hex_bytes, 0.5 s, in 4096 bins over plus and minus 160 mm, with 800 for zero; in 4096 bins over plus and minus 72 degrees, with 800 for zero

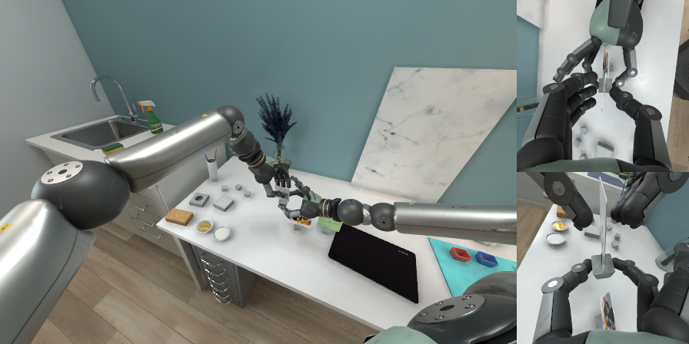R 99 471 478, -75 36 56, 45 -35 82, 23, tips 0 -22 144, 23 98 132, 0 19 146, -23 99 132. L 79 397 465, 54 83 12, -36 36 -86, 18, tips 0 19 145, 23 -17 146, 0 -17 146, -23 -17 146. Camera 651, 0 57 82, 100 0 0

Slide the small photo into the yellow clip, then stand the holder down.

73C8B878B80F7FF820EDF8008008008008008008008008008008008008AE83C58A800800800DAF800800800800800800800800800800800800
